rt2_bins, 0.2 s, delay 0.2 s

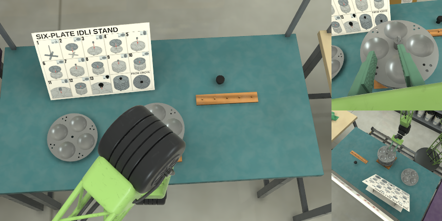R 794 92 196, 64 56 -52, 72 -68 16, 41. Base. Camera 505 -193 1497, 28 21 -93, 62 -78 1

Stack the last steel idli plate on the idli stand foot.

0 102 144 120 111 87 152 30 128 128 128
